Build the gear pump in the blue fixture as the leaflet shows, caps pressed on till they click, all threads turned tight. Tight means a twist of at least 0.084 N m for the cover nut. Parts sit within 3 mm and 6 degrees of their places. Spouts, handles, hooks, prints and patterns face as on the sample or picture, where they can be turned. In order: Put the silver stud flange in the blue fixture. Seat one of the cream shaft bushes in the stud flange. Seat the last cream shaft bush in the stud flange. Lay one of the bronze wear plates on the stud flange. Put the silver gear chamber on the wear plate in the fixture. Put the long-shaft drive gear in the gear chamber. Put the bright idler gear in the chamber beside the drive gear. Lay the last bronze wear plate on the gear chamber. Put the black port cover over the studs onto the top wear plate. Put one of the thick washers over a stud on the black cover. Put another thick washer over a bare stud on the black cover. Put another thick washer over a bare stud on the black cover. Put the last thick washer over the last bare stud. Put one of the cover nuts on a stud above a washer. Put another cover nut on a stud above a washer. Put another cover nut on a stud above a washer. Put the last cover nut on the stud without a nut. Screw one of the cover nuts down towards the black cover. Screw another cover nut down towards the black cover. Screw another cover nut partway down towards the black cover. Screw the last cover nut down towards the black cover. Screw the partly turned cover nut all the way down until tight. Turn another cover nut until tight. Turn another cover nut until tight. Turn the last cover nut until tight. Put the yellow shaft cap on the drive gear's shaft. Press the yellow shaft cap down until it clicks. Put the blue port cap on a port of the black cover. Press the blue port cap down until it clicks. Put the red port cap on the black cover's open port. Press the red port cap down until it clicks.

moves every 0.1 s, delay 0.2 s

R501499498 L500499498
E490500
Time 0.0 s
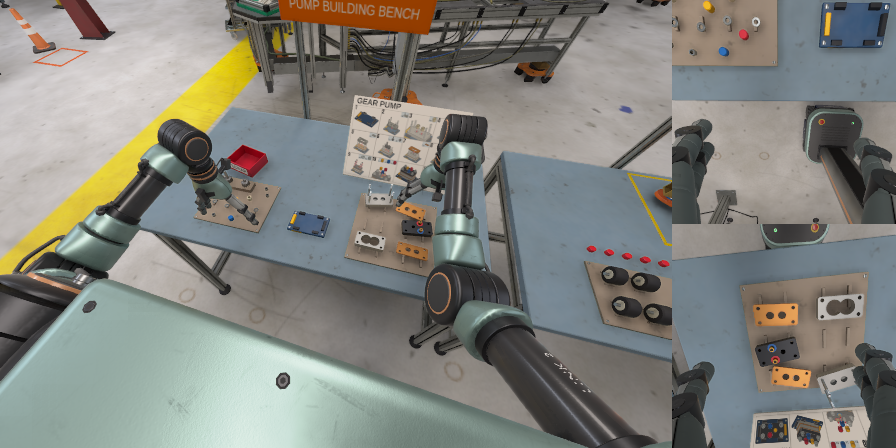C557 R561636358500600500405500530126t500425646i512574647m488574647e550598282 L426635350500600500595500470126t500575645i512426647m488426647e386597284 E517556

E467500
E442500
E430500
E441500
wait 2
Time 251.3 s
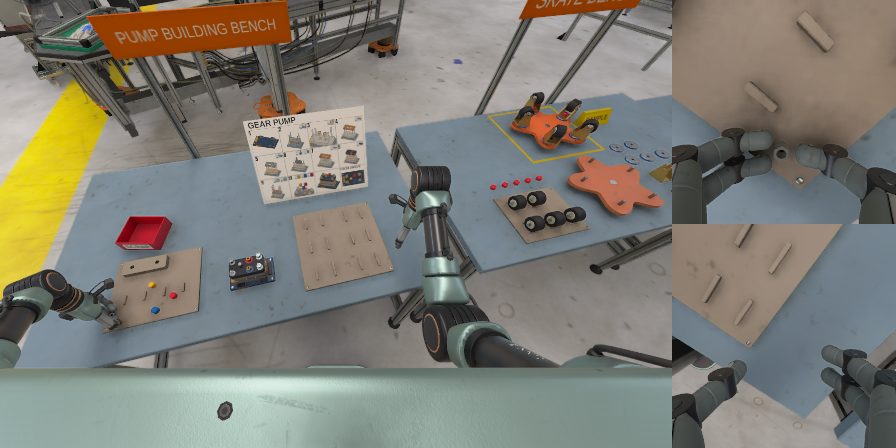C557 R552662351500600500558500581069t500456646i512543647m488543646e553620273 L333693297500600500579500439013t500515629i512485631m488485631e376597241 E500556

Li500505500m500505500
Lt500497500i500505500m500505500
Lt500497500i500505500m500505500
L501500499t500502500i500505500m500505500
Lt500500499i500501499m500501499
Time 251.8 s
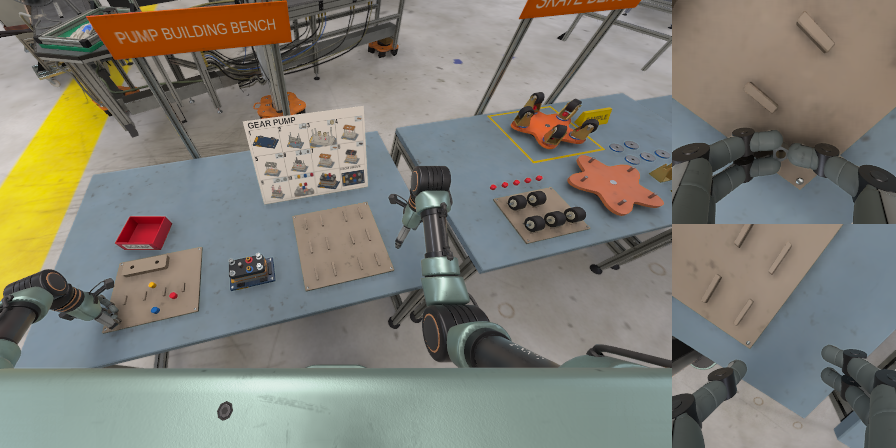C557 R552662351500600500558500581069t500456646i512543647m488543646e553620273 L333692298500600500579500439003t500511630i512492631m488491631e375597241 E500556

L501500498t500497498i500501499m500501499
L501499498t500495497i500501498m500501498
hold
Li500502499m500503499
Lt500497499
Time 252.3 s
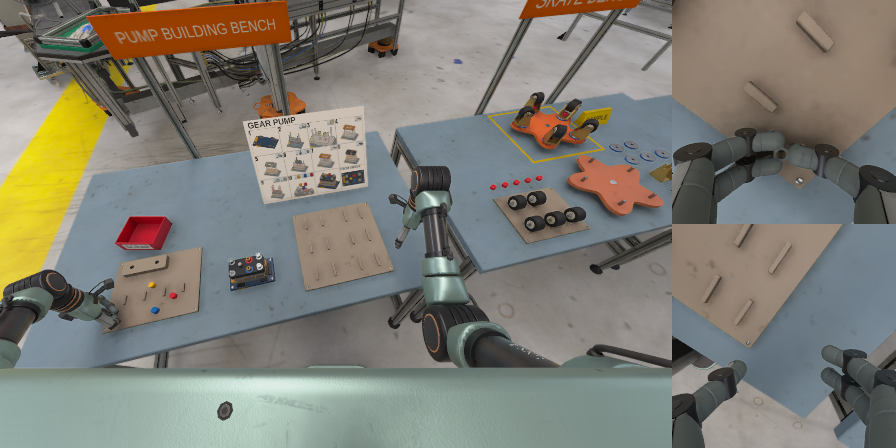C557 R552662351500600500558500581069t500456646i512543647m488543646e553620273 L333693297500600500579500439002t500511629i512492630m488491630e376597241 E500556

Li500503499m500503499
L501498499
L501494499
L501490499
L502487499
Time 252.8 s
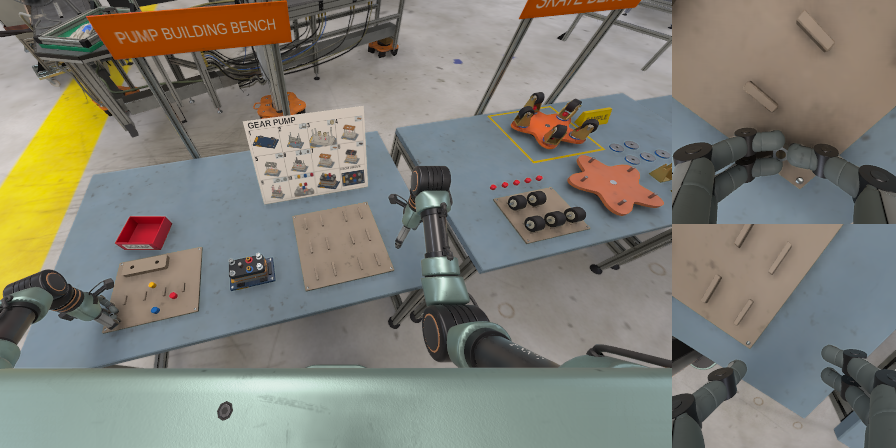C557 R552662351500600500558500581069t500456646i512543647m488543646e553620273 L333692297500600500579500439002t500511629i512492630m488492631e375597240 E500556

L505486500
L512486502501499500500
L520486505501497500500
L534487509501495500500
L547486513501494501500
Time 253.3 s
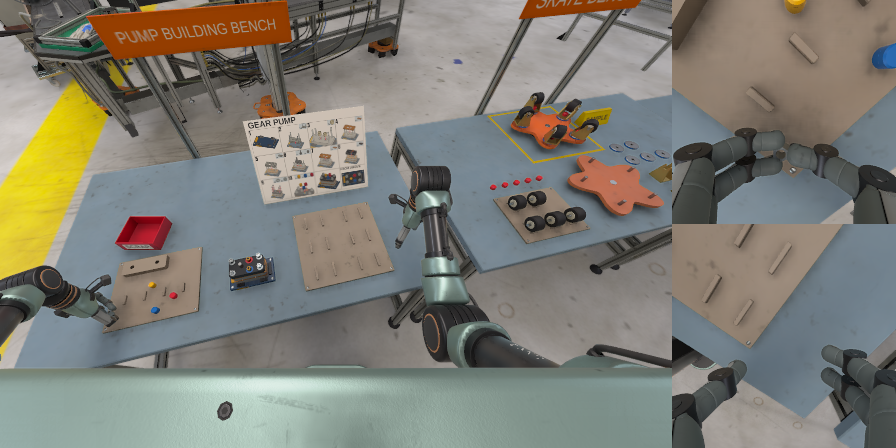C557 R552662351500600500558500581069t500456646i512543647m488543646e553620273 L337686298499600500580501440002t500511629i512492630m488492631e372592236 E500556

L557486516501493501500
L561484517501492501500
L564484518501491501500
L563484518501491501500
L562485518501491501500
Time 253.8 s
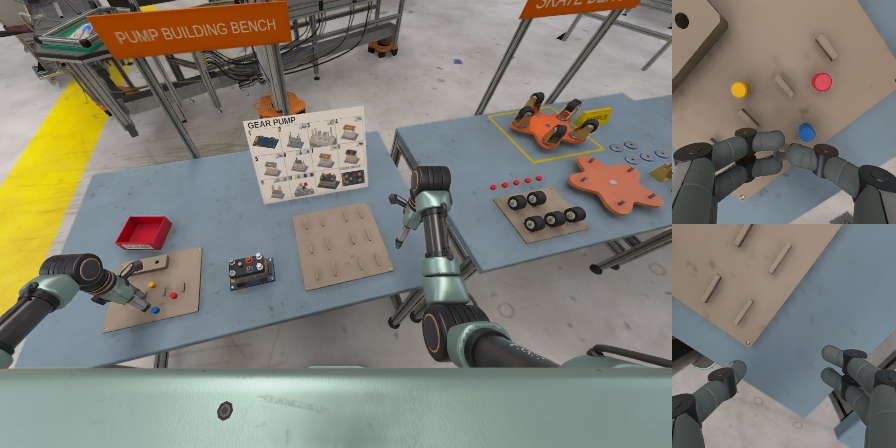C557 R552662351500600500558500581069t500456646i512543647m488543646e553620273 L364679307497600502587503451002t500511629i512493630m488492631e373593231 E500556

L562485518501492501500
L564485518500492501500
L563484518500492501500
L563484518501492501500
L561486517501492501500
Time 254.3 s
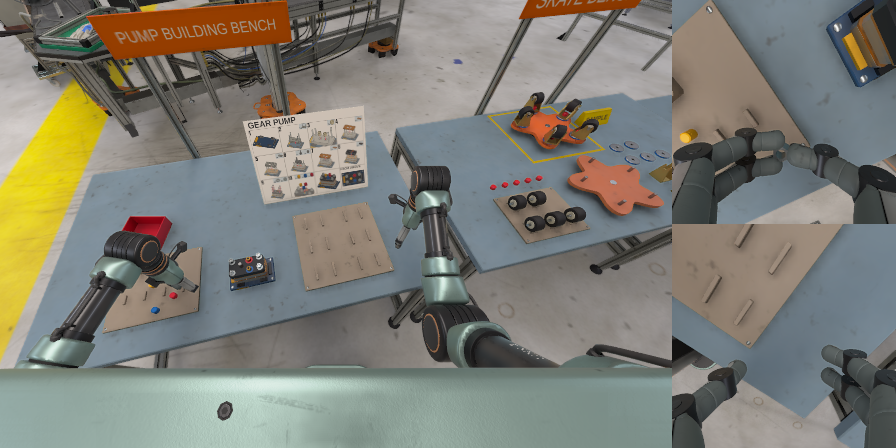C557 R552662351500600500558500581069t500456646i512543647m488543646e553620273 L396672316495600502593506464002t500511629i512493630m488492631e392613236 E500556

L557490516500492501500
L547496513500493500500
L529504507500496500500
L513510502
L503508500
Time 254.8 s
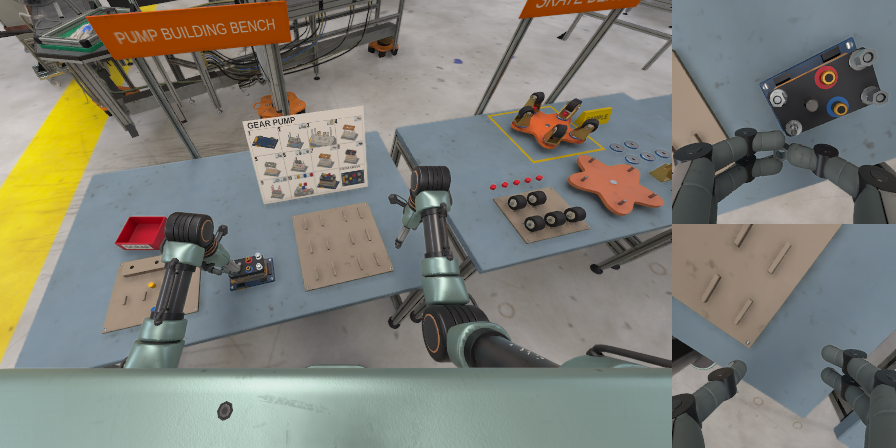C557 R551662351500600500558500581069t500456646i512543647m488543646e552620272 L420669324493600502597507476002t500511629i512493630m488492631e420626244 E500556

L500503499
hold
hold
hold
hold
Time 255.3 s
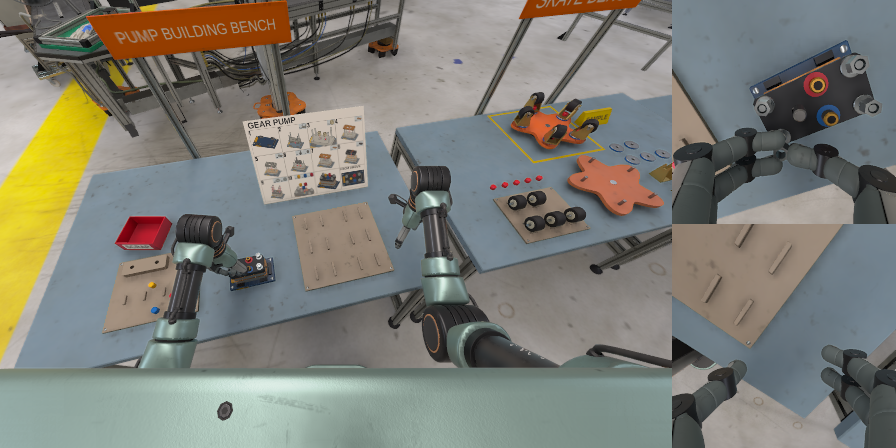C557 R552662351500600500558500581069t500456646i512543647m488543646e553620273 L421671324493600502597507476002t500511629i512493630m488492631e422626244 E500556

L500500499
L499500499
hold
hold
hold
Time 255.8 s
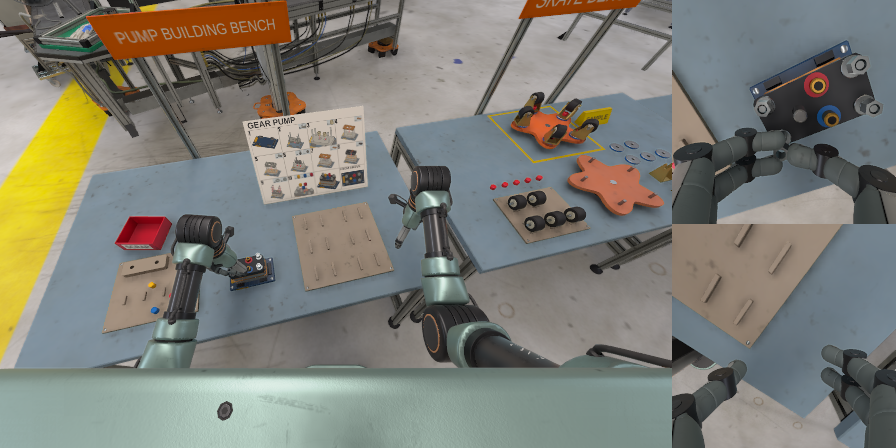C557 R552662351500600500558500581069t500456646i512543647m488543646e553620273 L421671324493600502597507476002t500511629i512493630m488492631e422626244 E500556

L500500499500500501500
L500501499500500502500
L500503499500500503500
L500504499
L500505499
L500506499
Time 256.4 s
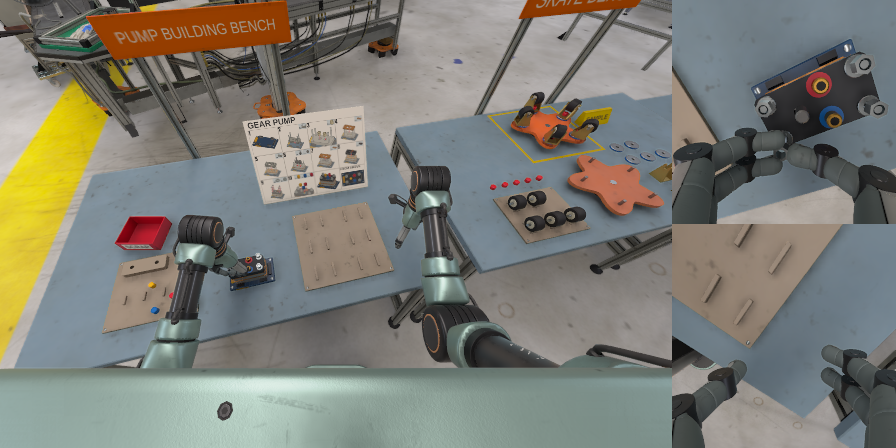C557 R552662351500600500558500581069t500456646i512543647m488543646e553620273 L421672324491600502596510475002t500511629i512493630m488492631e424627244 E500556

L500505499t500498499i500502499m500502499
Lt500499500i500501500m500501500
Lt500501500i500499500m500498500
Lt500503500i500497500m500497500
Lt500504500i500496500m500496500
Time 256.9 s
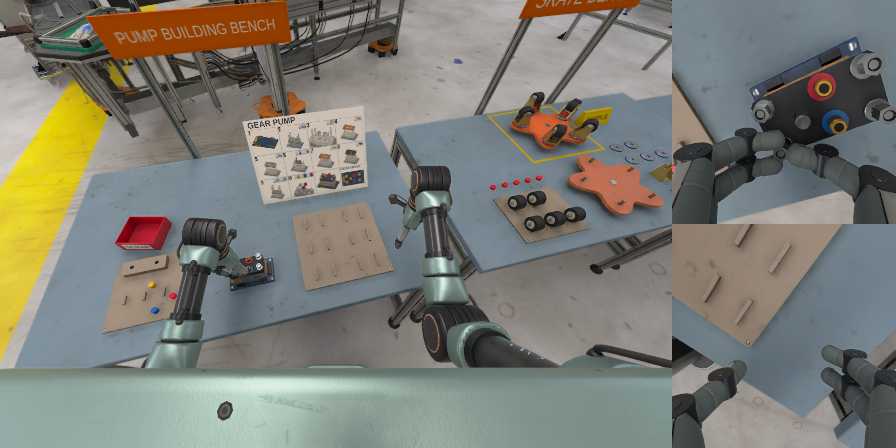C557 R551662351500600500558500581069t500456646i512543647m488543646e552620273 L420674324490600502596510476004t500512629i512491631m488491631e424627244 E500556

Lt500505500i500495500m500495500
Lt500502500
hold
Li500498500m500498500
Li500498500
Lt500501501
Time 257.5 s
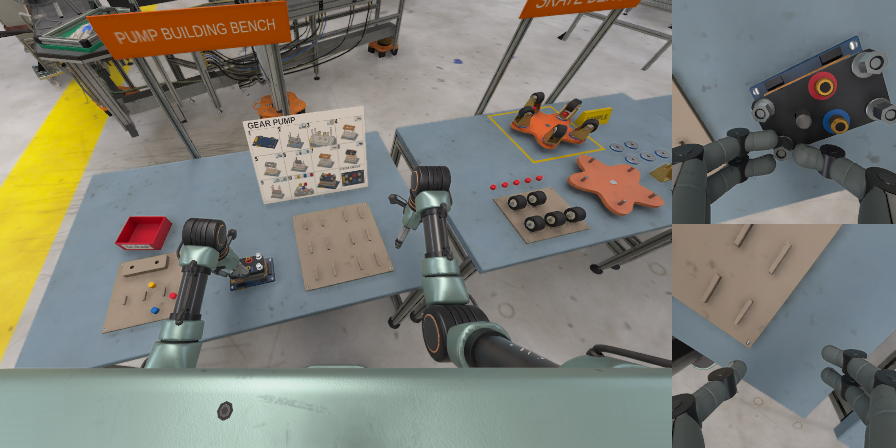C557 R551662351500600500558500581069t500456646i512543647m488543646e553620273 L420675324490600502596510476014t500516629i512485631m488485631e424627244 E500556

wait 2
L500495499
L500489499
L501480499
L501475499
L500477499
L500484499
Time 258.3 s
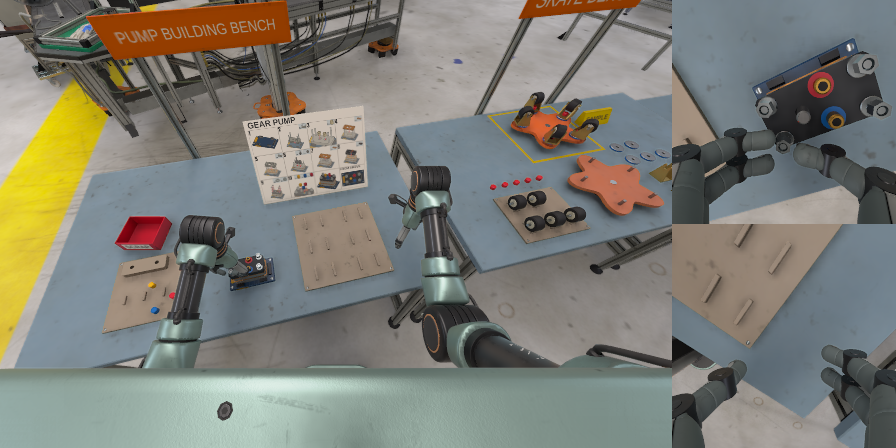C557 R551662351500600500558500581069t500456646i512543647m488543646e553620273 L421669324490600502596510476014t500516630i512485631m488485631e423627245 E500556

L500492499
hold
hold
hold
Lt500507506i500493506m500493506
Lt500523516i500475516m500475516
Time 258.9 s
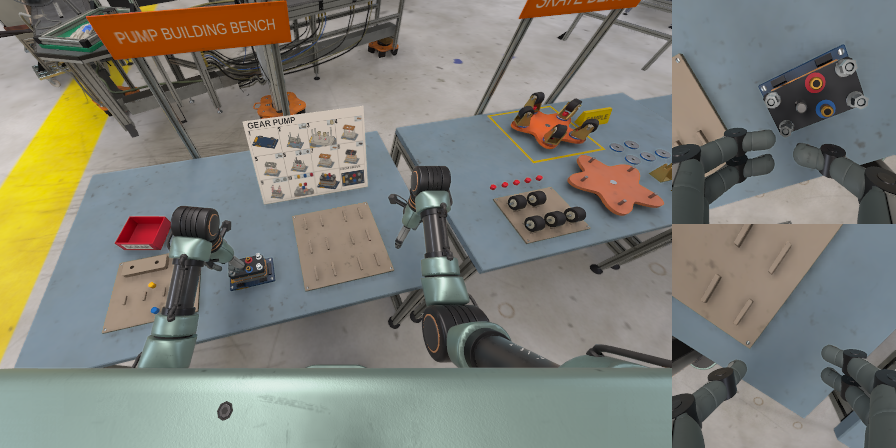C557 R551662351500600500558500581069t500456646i512543647m488543646e553620273 L420664324490600502596510476015t500516630i512485631m488485631e422626246 E500556

Lt500543517i500460517m500460517
Lt500548510i500454510m500454510
Lt500536501m500468502
Lt500520497i500480498m500480498
Li500490498m500490498
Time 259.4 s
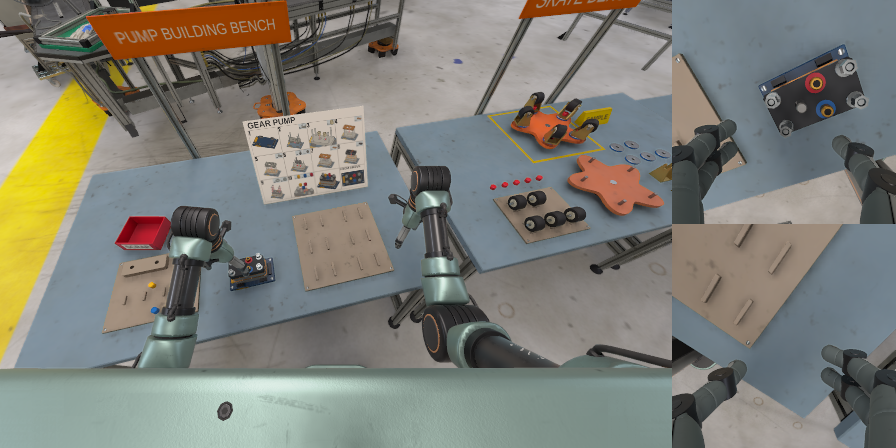C557 R551662351500600500558500581069t500456646i512543647m488543646e553620273 L420664324490600502596510476119t500570647i512434649m488434648e422626246 E500556

hold
Lt500496499i500502499m500503499
L500499499501499500500t500488500i500511500m500511500
Lt500488500m500511500
Lt500489499i500510499m500510499
L501499499t500493499i500510499m500510499
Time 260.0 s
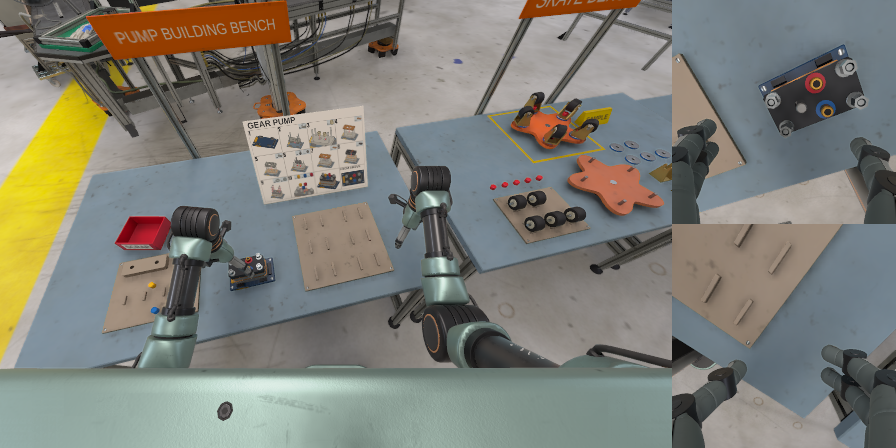C557 R551662351500600500558500581069t500456646i512543647m488543646e553620273 L420664324490600503597510476115t500567646i512435647m488435647e422626246 E500556

L501499499500499500500t500494500i500510500m500510500
Lt500495500i500512500m500512500
L500499499500499500500t500494500i500512500m500512500
Lt500493500i500511500m500512500
L500499499500499500500t500492500i500512500m500512500
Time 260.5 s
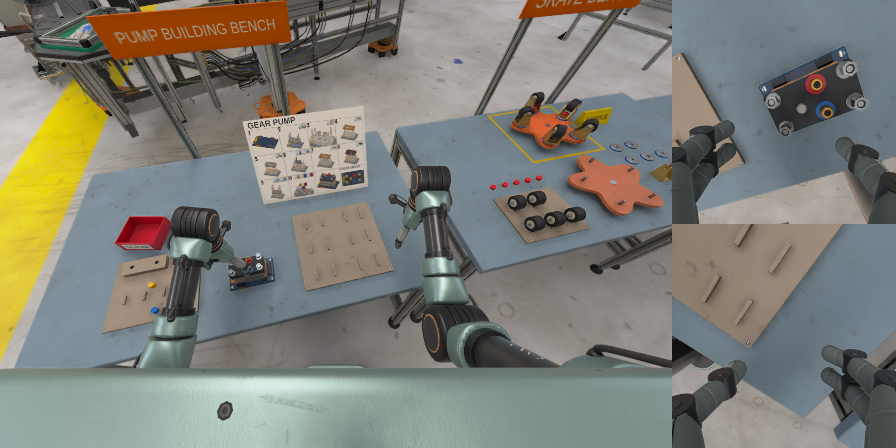C557 R551662351500600500558500581069t500456646i512543647m488543646e553620273 L421664324490600503597510477088t500556646i512450647m488451647e422626246 E500556

Lt500491500i500512500m500512500
Lt500491500i500512500m500512500
L501500499500499500500t500491500i500512500m500512500
Lt500491500i500512500m500512500
Lt500488500i500512500m500512500
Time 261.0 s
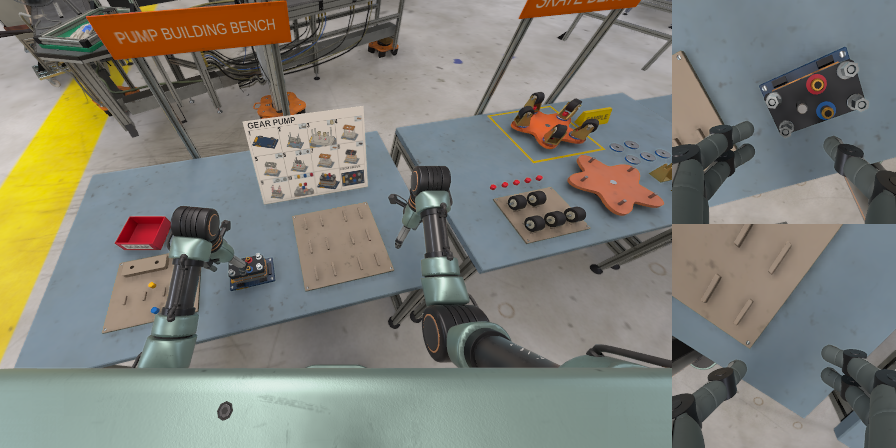C557 R551662351500600500558500581069t500456646i512543647m488543646e553620273 L421664324490600502597510478058t500543646i512468647m488468647e422626246 E500556

L500499500t500488500i500505500m500505500
L500499500500499500500t500488500i500506500m500505500
Lt500488500i500503500
Lt500498499i500503499m500503499
L500499499500499500500t500496498i500506498m500505498
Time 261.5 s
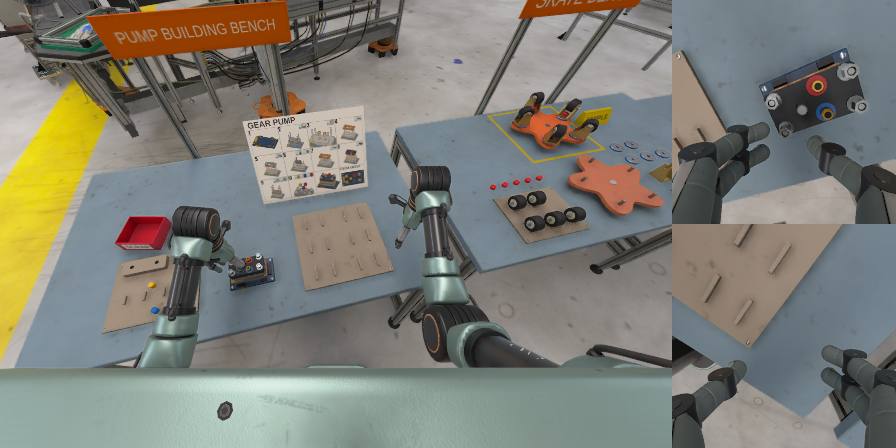C557 R551662351500600500558500581069t500456646i512543647m488543646e553620273 L421664325490600502597510480030t500527646i512480647m488480647e423626246 E500556

Lt500499500i500501500m500501500
L500500499t500495500i500502500m500502500
Lt500493499i500503499m500503499
L501500499500499500500t500499500i500498500m500499500
L501499499t500500501
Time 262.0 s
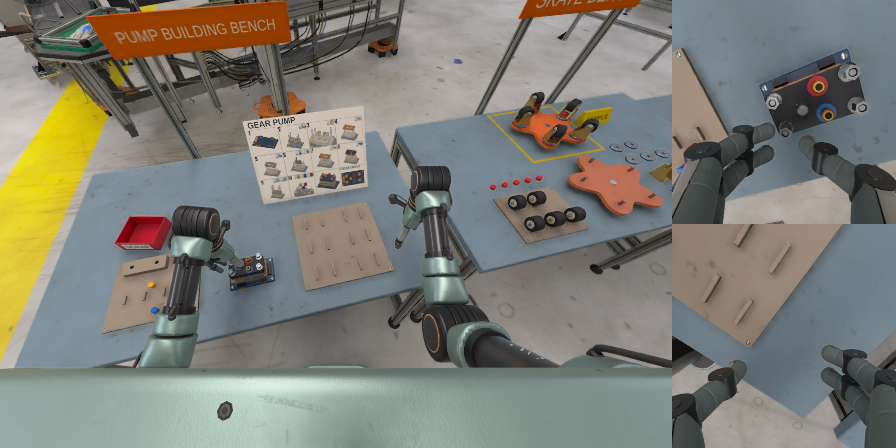C557 R551662351500600500558500581069t500456646i512543647m488543646e553620273 L421665325490600502598510481020t500521645i512484646m488484646e422626246 E500556

Li500497501m500497501
L500499499501499500500
hold
hold
L500499499500499501500
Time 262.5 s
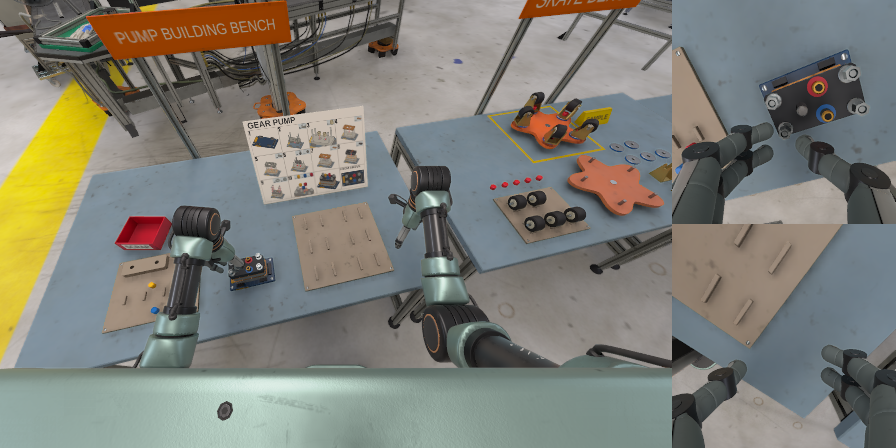C557 R551662351500600500558500581069t500456646i512543647m488543646e553620273 L421665325491600502598510483020t500519646i512482646m488483646e422626246 E500556

hold
L501499499500499500500
hold
hold
L500500499500499500500
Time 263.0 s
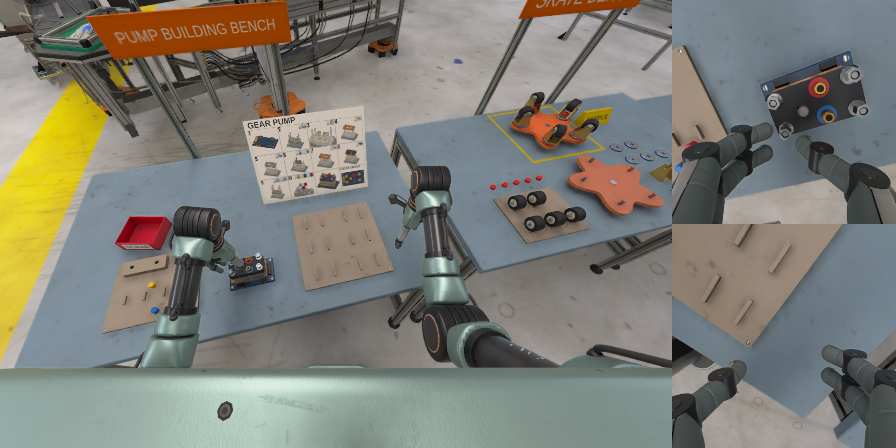C557 R551662351500600500558500581069t500456646i512543647m488543646e553620273 L421665325490599502598510484020t500519646i512482646m488482646e423626246 E500556

hold
hold
hold
L500502499
L500506499
L500509499
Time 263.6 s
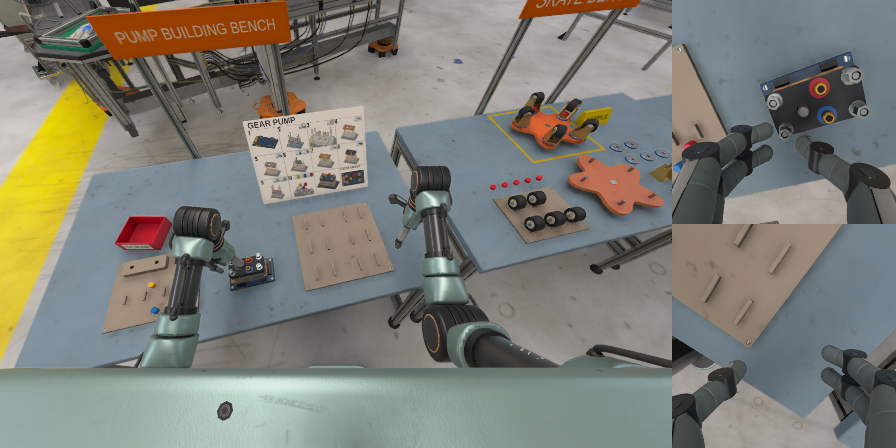C557 R551662351500600500558500581069t500456646i512543647m488543646e553620273 L421665325490599502598510485020t500519646i512482646m488482646e423626246 E500556

L501509499
L501508499
L501507499
hold
L500501499
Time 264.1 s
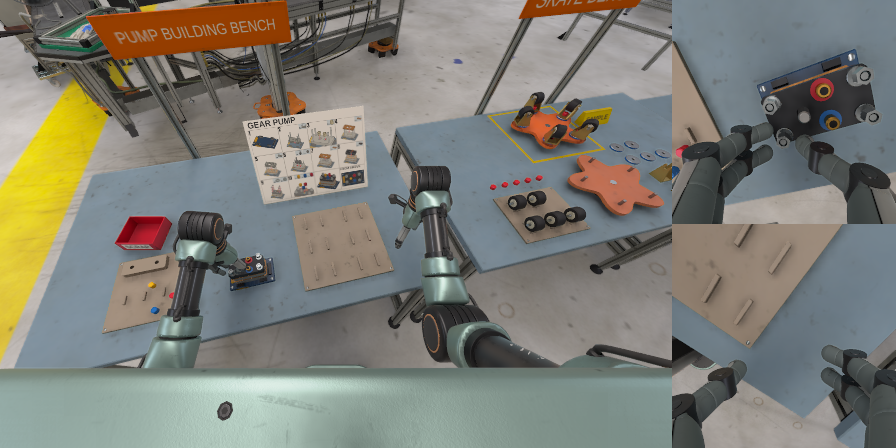C557 R551662351500600500558500581069t500456646i512543647m488543646e553620273 L421670325490599502598510485020t500519646i512482646m488482646e424627245 E500556

hold
hold
L495498499500500498500
L490497498499500497500
L489498494
L491499491
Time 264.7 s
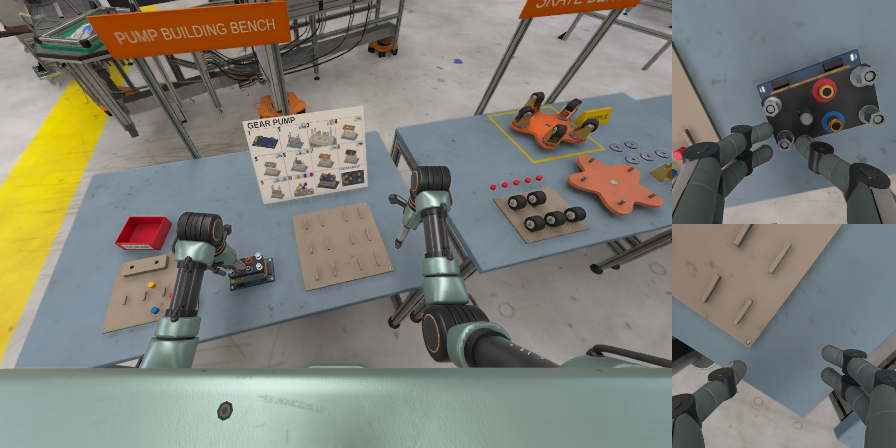C557 R551662351500600500558500581069t500456646i512543647m488543646e552620273 L419670325492600501599508485021t500520646i512482646m488482646e420626245 E500556

L489499491t500497499
L487498496t500496499
L488499502t500495498
L491500508
L496499512t500496499
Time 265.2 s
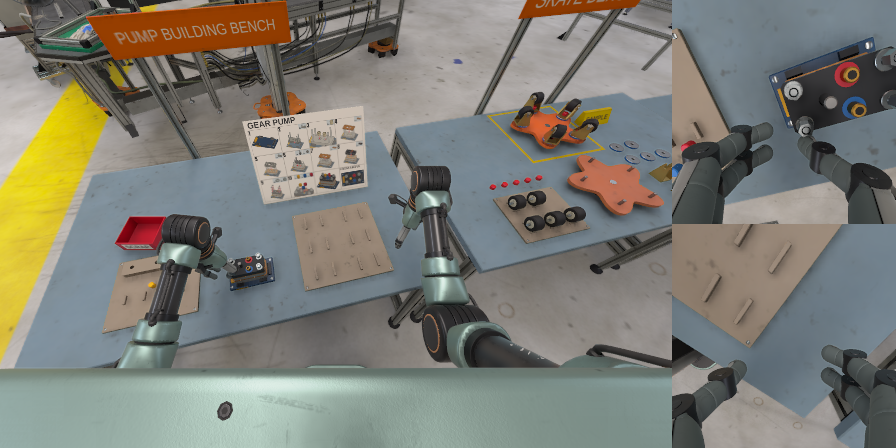C556 R552662351500600500558500581069t500456646i512543647m488543646e553620273 L413670323493600501599507485020t500519645i512482646m488482646e413624244 E500556

L502499513
L507499510t500500501
L511499506t500502501
L512499501t500503501
L512499496t500505501
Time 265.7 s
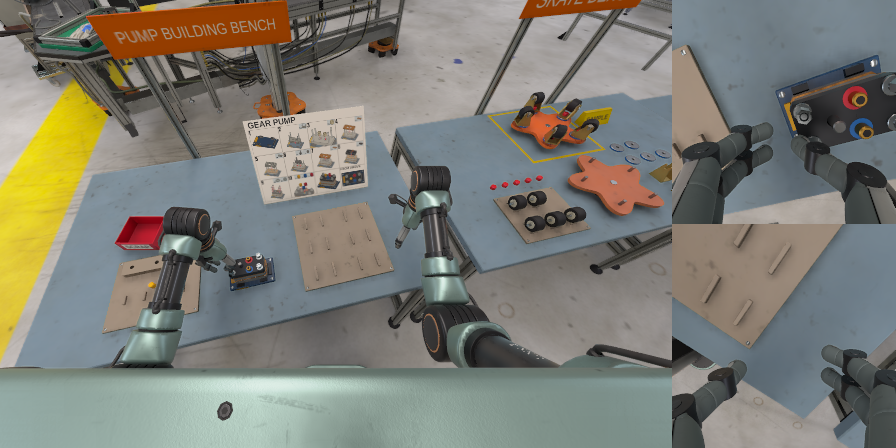C557 R552662351500600500558500581069t500456646i512543647m488543646e553620272 L415670328493600501599507485015t500515644i512482646m488482646e416624248 E500556

L509500490
L506500485t500507502
L501500483t500507502
L496500484t500507502
L491501489t500506502
